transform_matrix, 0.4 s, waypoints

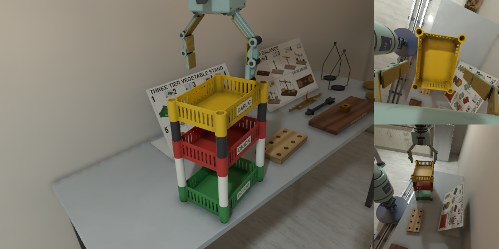R 581 62 412, 1 0 -100, 98 21 1, 176. Base. Camera 21 591 683, 71 -51 -48, -62 -78 -9
matrix: -0.213 0.977 0.010 0.581 0.977 0.213 0.002 0.062 0.000 0.010 -1.000 0.412; gripper: 0.176
base: 0.000 0.000 0.000

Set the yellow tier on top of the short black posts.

matrix: -0.214 0.977 0.000 0.581 0.977 0.214 0.001 0.063 0.001 0.001 -1.000 0.428
